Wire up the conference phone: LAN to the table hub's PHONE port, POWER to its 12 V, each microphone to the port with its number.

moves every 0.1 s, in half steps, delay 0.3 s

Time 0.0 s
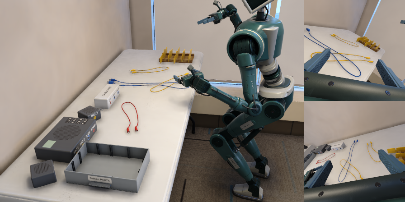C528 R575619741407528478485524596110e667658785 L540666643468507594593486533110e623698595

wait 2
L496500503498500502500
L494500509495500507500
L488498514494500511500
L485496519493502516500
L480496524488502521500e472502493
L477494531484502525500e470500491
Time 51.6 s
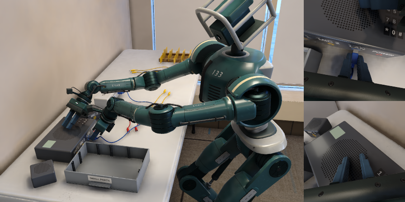C528 R395680536446560441426500568025e493656598 L426694531443581514524501597014e502633466

L477502506
L477502506
L485502505
L492504501502502502500
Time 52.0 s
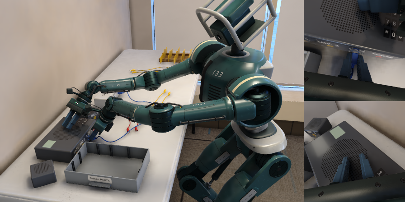C528 R395680536446560441426500568025e493656598 L424694531444582513524501597014e502634468

L498504500
hold
hold
L498504502500500498512
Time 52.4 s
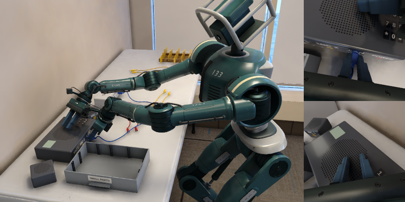C528 R394680536446560441426500568025e492656598 L424694531443581514525501597014e502634467

hold
hold
hold
R505558503 L498500498
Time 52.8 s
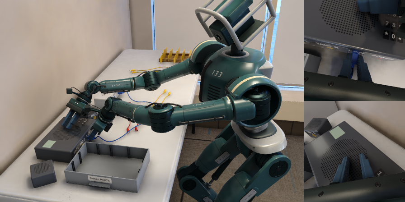C528 R395680536446560441426500568026e492656598 L424694532444581514525501597022e502634468

R503536504 L504478497
R503512504 L509452496
R500486502 L517428495e497450474
R500458502e491482498 L524414489e500442465
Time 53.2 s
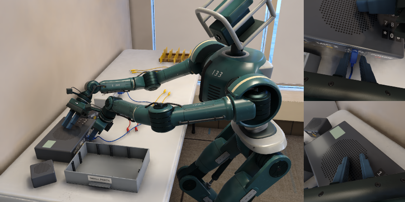C528 R395680536447561441426500567026e493656598 L425693532444581514525501597026e502633467

R510428500 L517422462500502500500
R527430501504500497504 L504444432500504500500
R556462506505500495500 L496458411500504500500
R585502511509502492500 L495468405500504498500
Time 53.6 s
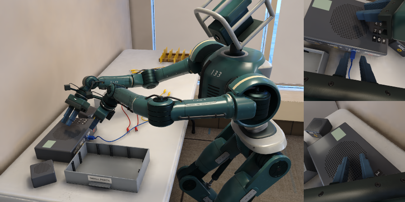C528 R396671537449565443426500567026e491653599 L429675527444581514525501597026e503621458

R598522512509502492500 L494470403500504498500
R600524512509500492500 L494472401500504500500
R600524512508500490500 L494472401500504500500
R600524512508500490500 L493472410
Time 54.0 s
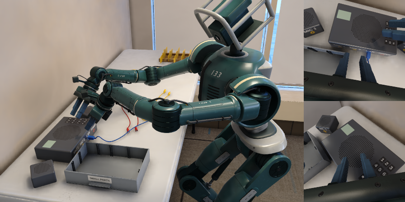C528 R410668538451569447427500568030e494653607 L428667510445582515528501596026e506618445

R601524510508500490500 L498482443500502500500
R599522510510500490500
R602522512510500490500
R600526512508500490500
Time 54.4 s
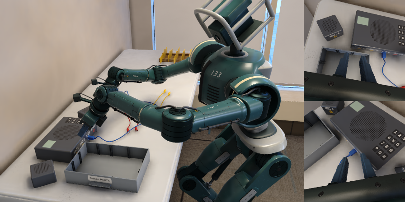C528 R432672541455575452427500568030e502657619 L427661490445582517530500595026e512617430

R587544510508500490500
R571556509508500490500
R542540505
hold
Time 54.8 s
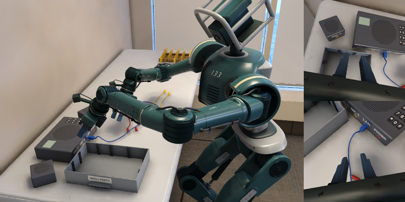C528 R454678543460581458427499569030e509658627 L427661489445582517530500595026e513617429

hold
hold
hold
hold
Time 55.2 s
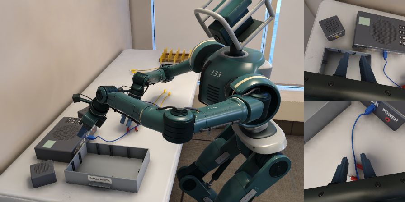C528 R461685544462584460427500569030e513660630 L427661489445582517530500595026e513617429

L502498500
L504498499
hold
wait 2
R497520492502500500492
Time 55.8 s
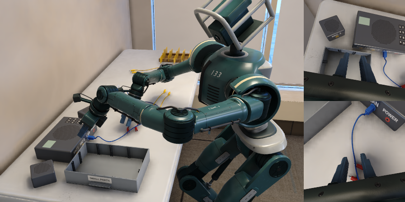C528 R461685544463584460427500569030e513660630 L427661489445582517530501595026e513616428

R491538483502498500500
R490542481
R493540485
R497534492
R498528498
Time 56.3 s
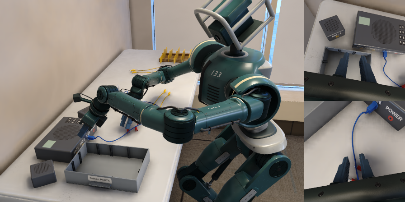C528 R459690541463584461427500568022e513663627 L427661489445582517530500595026e513616428

R500516500
hold
hold
R500502500500500498478
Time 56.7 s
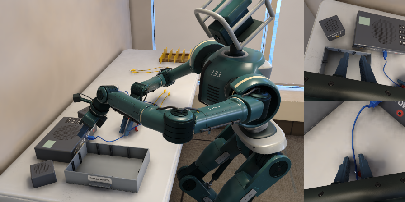C528 R459697540463584461427500568022e514665627 L427661489445582517530501595026e513616428

hold
R498502500500500500500
hold
hold
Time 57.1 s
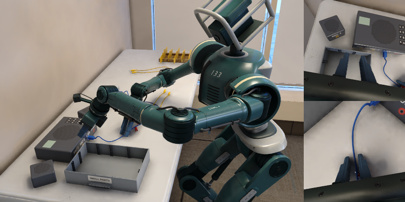C528 R459697540464584460427501568010e514665626 L427661489445582517530500595026e513616428

hold
R500496500
R499476494502504500500
R501454484502510498500
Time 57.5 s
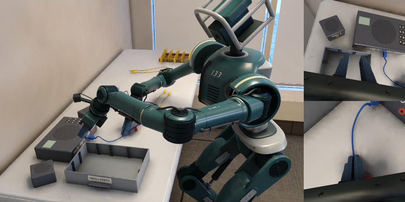C528 R459697540464584460427501568002e514665627 L427661489445582517530500595026e513616428

R508460464504518497500
R513482449505526495500
R514500444505532495500
R513514451505530495500
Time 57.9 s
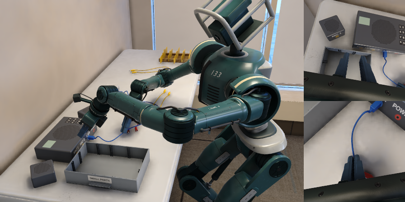C528 R459691537463585463431501572002e511665624 L427661489445582517530501595026e513616428

R512532463503520495500
R507542480502512498519
R505530493
R502510498500502500500
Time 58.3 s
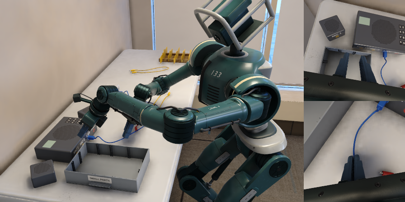C528 R462693525460588476448500586002e504670607 L427661489445582517530501595026e513616428

hold
R504500499
R518500497501500496500
R534500496505500493500
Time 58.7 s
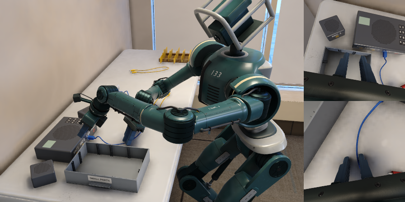C528 R463697524459588477451500587021e505672606 L427661489445582517530501595026e513616428

R544500496505500493500
R546500496504500491500
R544500494504500491500e496498491
R541500492504498491500e489488494
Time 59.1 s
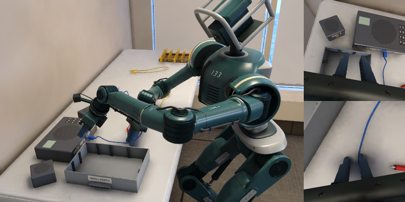C528 R469697524462590479451500587022e505672604 L427661489445582517530500595026e513616428

R526502497e489490498
R510502500 Le498496502
hold
hold
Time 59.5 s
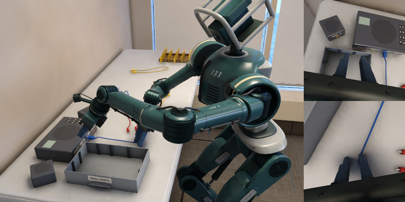C528 R477697523467593482450500587022e504671603 L427661489445582517530500595026e513616428

hold
R498464500500498500500e476468502
R496426503500494500508e458440506
R494416511498482500500e465438519
